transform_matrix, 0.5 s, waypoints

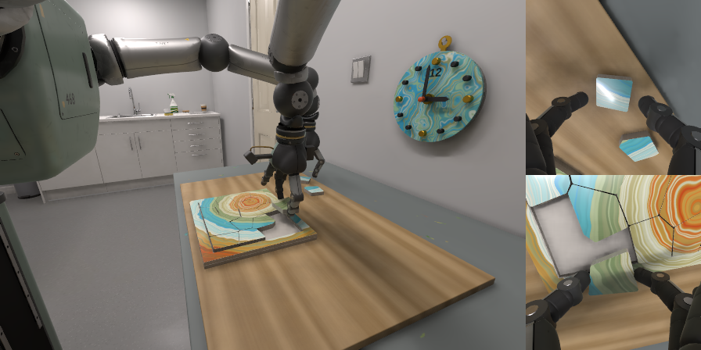R 498 -46 72, 0 13 -99, 7 99 13, 45, tips 0 -33 145, 23 96 135, 0 29 147, -23 91 138. L 690 189 50, -1 0 -100, 75 -66 -1, 53, tips 0 36 145, 23 -100 131, 0 -34 147, -23 -102 130. Base. Camera 268 -501 305, 34 89 -31, 93 -36 -2
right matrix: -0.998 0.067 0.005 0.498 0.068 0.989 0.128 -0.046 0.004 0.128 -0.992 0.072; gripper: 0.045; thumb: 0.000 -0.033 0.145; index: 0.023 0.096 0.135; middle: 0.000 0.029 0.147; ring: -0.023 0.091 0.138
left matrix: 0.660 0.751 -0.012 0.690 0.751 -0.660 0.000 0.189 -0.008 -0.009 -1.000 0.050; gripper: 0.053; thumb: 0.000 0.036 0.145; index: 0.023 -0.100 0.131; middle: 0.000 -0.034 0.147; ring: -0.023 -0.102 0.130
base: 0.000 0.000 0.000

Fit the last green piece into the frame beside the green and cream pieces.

right matrix: -0.999 0.033 -0.001 0.484 0.033 0.989 0.146 -0.038 0.006 0.145 -0.989 0.064; gripper: 0.030; thumb: 0.000 -0.031 0.144; middle: 0.000 0.023 0.145
left matrix: 0.660 0.751 -0.012 0.691 0.751 -0.660 0.000 0.189 -0.008 -0.009 -1.000 0.049; index: 0.023 -0.103 0.129
